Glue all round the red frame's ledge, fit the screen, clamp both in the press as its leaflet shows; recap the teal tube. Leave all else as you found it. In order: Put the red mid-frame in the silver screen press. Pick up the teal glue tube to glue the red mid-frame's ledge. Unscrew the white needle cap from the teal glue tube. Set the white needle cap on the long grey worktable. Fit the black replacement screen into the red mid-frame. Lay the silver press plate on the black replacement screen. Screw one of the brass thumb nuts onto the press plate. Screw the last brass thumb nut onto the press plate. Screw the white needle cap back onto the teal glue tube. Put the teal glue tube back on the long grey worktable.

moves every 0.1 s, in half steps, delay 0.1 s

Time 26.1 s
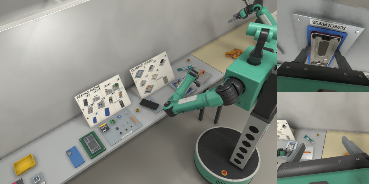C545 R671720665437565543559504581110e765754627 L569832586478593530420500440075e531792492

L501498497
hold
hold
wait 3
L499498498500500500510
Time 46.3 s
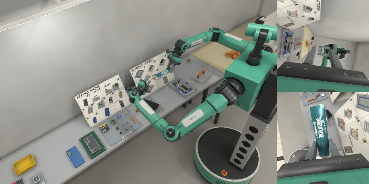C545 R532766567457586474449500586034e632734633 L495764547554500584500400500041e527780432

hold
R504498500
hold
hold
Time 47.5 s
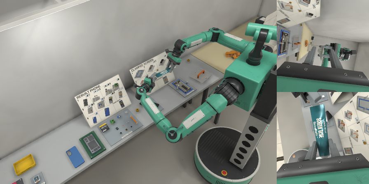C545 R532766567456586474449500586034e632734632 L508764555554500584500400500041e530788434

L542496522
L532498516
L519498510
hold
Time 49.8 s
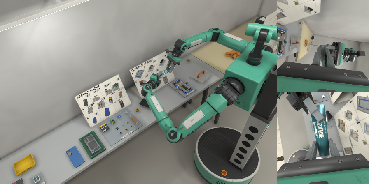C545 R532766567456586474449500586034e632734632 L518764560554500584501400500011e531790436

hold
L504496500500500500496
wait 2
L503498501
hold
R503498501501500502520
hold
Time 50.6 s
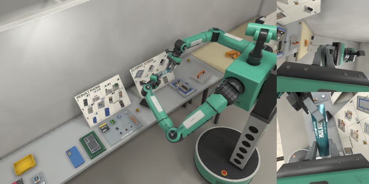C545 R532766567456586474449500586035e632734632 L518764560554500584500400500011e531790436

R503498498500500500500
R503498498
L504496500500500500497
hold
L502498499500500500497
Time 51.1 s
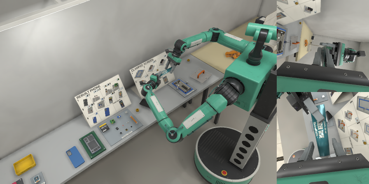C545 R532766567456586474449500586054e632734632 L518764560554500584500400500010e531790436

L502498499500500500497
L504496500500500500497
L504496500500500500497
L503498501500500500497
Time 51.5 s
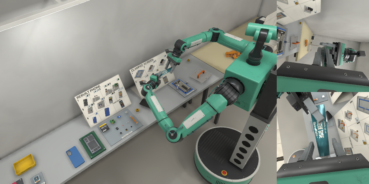C545 R532766567456586474449500586054e632734632 L518763560554501584501400500010e531790436

L503498501500500500497
L504498500500500500497
L503496498502500499497
L502496499502500499497
L503498501500500500497
L504498500500500500497
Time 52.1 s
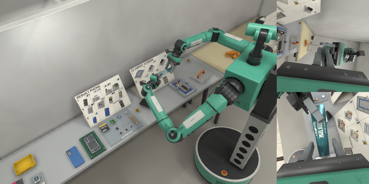C545 R532766567456586474449500586054e632734632 L518764560554500584500400500010e531790436

L504496500500500500497
R505498502 L503496501501500502497
L503498501501500502497
L504498500500500500497
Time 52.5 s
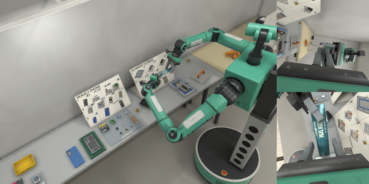C545 R532766567456586474449500586054e632734632 L518764560554501584501400500010e531790436

L504498500500500500497
L503496498500500500497
R503494501 L502498499500500500497
R508482502
R515470506500500500497 L503498501500500500497
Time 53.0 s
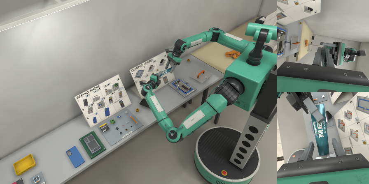C545 R532765567456586474449500586054e632734632 L518764560554501584501400500010e531790436

R519462510496506500500 L504496500
R523460512489514501493 L504496500502498499497
R527466515478528501500 L504496500502498499497
R529474516467540498493 L504498500500500500497
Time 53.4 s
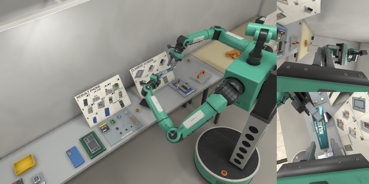C545 R536757569454584473456505589044e635732635 L518764560553500585501400500010e531790435

R529482516460546497500e543522531
R526486513458546498493e544524530 L503498501500500500497
R525492511457546497500
R523492512455544498500 L502498499500500500497
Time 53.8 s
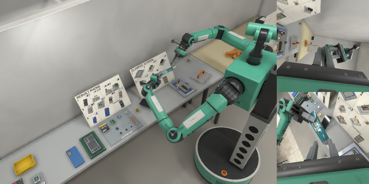C545 R541754572445576466487533594030e645735641 L518764560553501585501400500010e532790435

R523490512452544497500 L502496499
R522494511451542495500 L504496500500500500497
R519496510450540493500
R519498510449538492500
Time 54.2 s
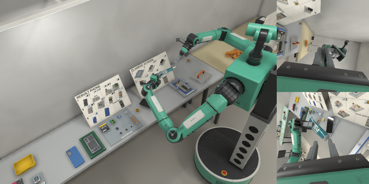C545 R545753575434564460516564575030e654743646 L518763560553501585501400500010e531790435

R518498508448534493500
R516500507448534493500
R516502507447532491500 L503498501
R515502506444530490500
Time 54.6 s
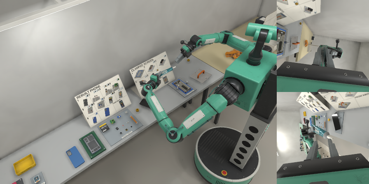C545 R548753577427552456536585539030e662753648 L518763560553501585501400500010e531790435

R513504507444528490500e534550499
R510506506443526488500e533550498
R512506505441522489500
R511510503441522489500 L504498500500500500497
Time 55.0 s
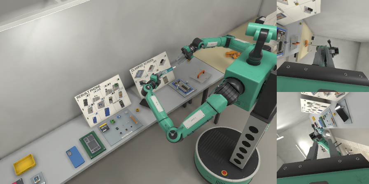C545 R551755578421538452547588493030e669763648 L518764560553501585501400500010e531790435

R508510502440520488500
R505512502440516488500
R505514502440514488500
R504514500440512488500e521556477
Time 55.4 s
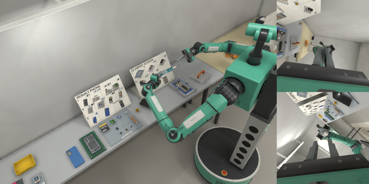C545 R552757579417525450550574454030e675777645 L518764560553501585501400500010e531790435

R504516500440510488500e520554475
R502518499439508486500e517556470
R502516499443506488500e515554469
R502514499451504491500e512546473
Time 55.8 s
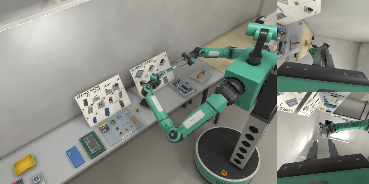C545 R552761579415510448551540424030e679789639 L518764560553501585501400500010e531790435

R502510499464504493500e509532479 L502498499502500499497
R502504499477502497500e504518486
R503502498490500499500 L504498500500500500497
L504496500
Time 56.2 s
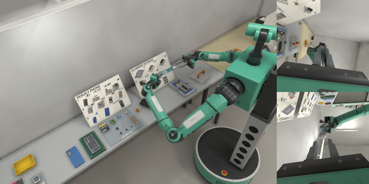C545 R552764579414499449551514415030e681796634 L518764560553500585501400500010e531790435

hold
hold
L503498501500500500497
hold
L502498499500500500497
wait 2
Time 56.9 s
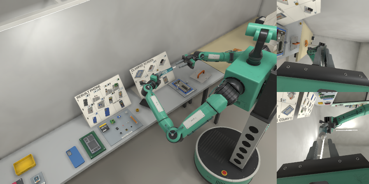C545 R552764579414500449551513415030e682797634 L518764560553501585501400500010e531790436

R494498494
R483498486499500503500
R473500481 L504498500502500499497
R470500480 L504498500502500499497
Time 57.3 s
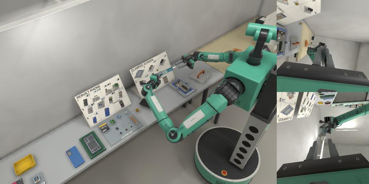C545 R550764578414499449551513415030e679797633 L518764560553501585501400500010e531790435

R474498482498500501500 L504496500500500500497
R481496486 L503496501
R491496491
hold
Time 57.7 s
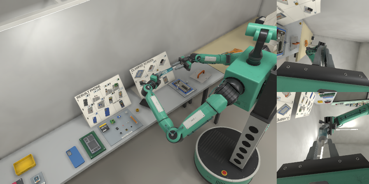C545 R543764574414498449551513415030e673799630 L518764560553501585501400500010e531790435

hold
hold
R503498501500500500493
hold
hold
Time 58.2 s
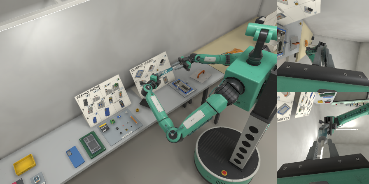C545 R543764574414498449551513415028e672799630 L518764560553501585501400500010e531790436

R504498500500500500493
hold
R503498498501500502494
L503498498500500500497
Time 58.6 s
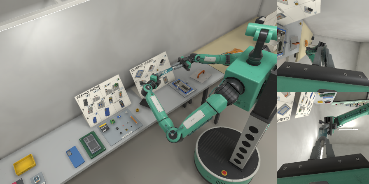C545 R543764574414498449551513415016e672799630 L518764560553501585501400500010e531790436

R503498498500500500497
L504496500500500500497
R503496501
hold
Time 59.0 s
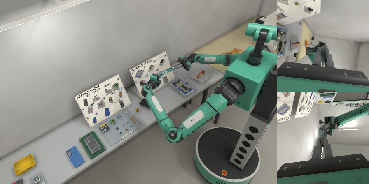C545 R543764573414498449551513415009e672799630 L518764560553501585501400500010e531790435

R503498501500500500497 L503498501
L503498501500502500497
hold
L504498500500500500497
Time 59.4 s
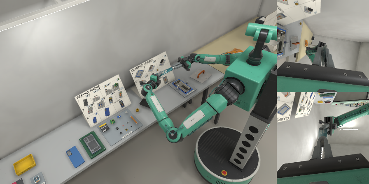C545 R543764574414498449551513415009e672799630 L518764560554501584501400500010e531790436

L503498498502500499497
L503496498500500500497
R502498499521502513500
R504498500556502535500e502470524
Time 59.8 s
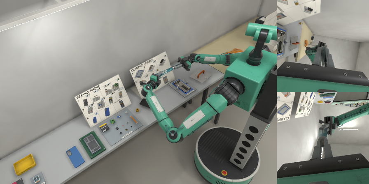C545 R543764574414498449551513415009e672799630 L518764560553501585501400500010e531790436

R504498500583502550500 L504498500
R504498500593502555500e501446538 L504498500502500499497
R503498498594502557500
R502498499593502555500e496438539 L503498501500500500497
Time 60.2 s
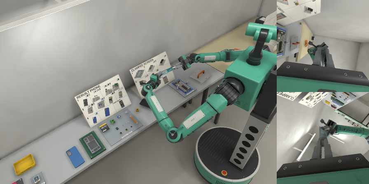C545 R543764574414498449536569437009e673791636 L518764560553501585501400500010e531790435

R503498501591504556500e496432539 L503498501
R503498501591502556500
R504498500593502555500 L504496500500500500497
R503498498593504555500
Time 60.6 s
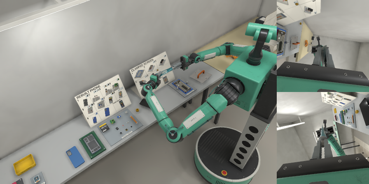C545 R543764574414498449498600498009e672777644 L517764560553501585501400500010e531790436

R503498498591504556500
R503498501591502556500
R503498501593502555500
R503498501590504555500
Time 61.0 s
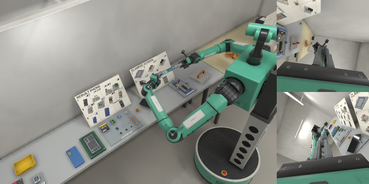C545 R543764574414498449465576555009e672772646 L518764560553501584501400500010e531790435

R503498498590504555500
R503498498591502556500
R503496501591502556500e497494502
R503498501591502556500
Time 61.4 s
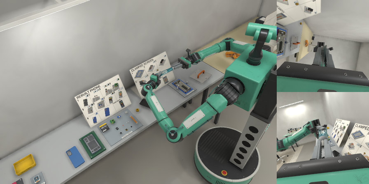C545 R543764574414498449449496586009e671769647 L518764560553501584501400500010e531790435

R503498501591502556500e499502498 L504498500
R503498501591502556500
R504498500598504560500
R503498498597504558500e499504498
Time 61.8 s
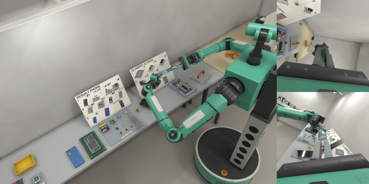C545 R543764574414498449466427559009e671769647 L518764560553501585501400500010e531790435

R502498499593502555500
R503498501591502556500e497500499
R503498501591502556500
R504498500593502555500e496502497
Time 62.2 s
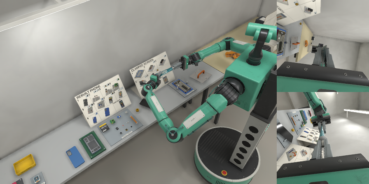C545 R543764574414498449500400503009e671769647 L518764560553501585501400500010e531790435

R502496499573502544500
R502498499541500525500
hold
R503498501501500502500
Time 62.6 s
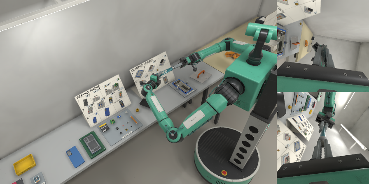C545 R543764574414498449532421449009e671769647 L518764560553501585501400500010e531790435

hold
hold
R503496498461500476511
R503498498423498454500
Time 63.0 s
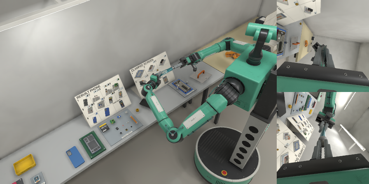C545 R543764574414498449533421448009e671769647 L518764560553501585501400500010e531790435

R503498498407498445500
R503498501407498445500
R503498498407498445500
R503498498407498445500
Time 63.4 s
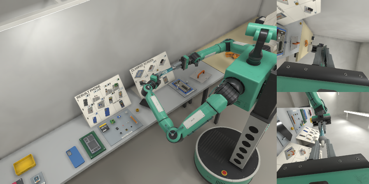C545 R543764574414498449498400507020e672772646 L518764560553501584501400500010e531790435

R503498498408498446500
R503498501414498450500
R504498500446500469500
hold
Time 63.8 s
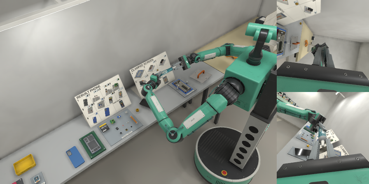C545 R543764574414498449462435566020e673782641 L518764560553501585501400500010e531790435

R503498498497500499500
hold
hold
R504496500503500501493
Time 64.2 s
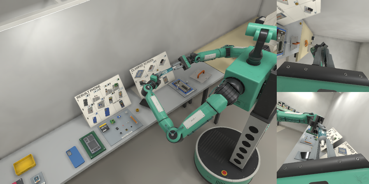C545 R543764574414498449459444572020e673785640 L518764560553501585501400500010e531790435

hold
R503498498500500500496
hold
R503498498500500500497
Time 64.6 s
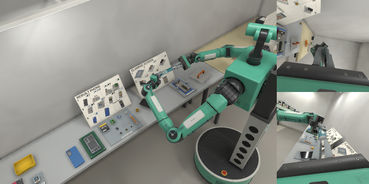C545 R543764574414498449459443571009e673784640 L518764560553501585501400500010e531790435

hold
hold
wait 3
R504498495
hold
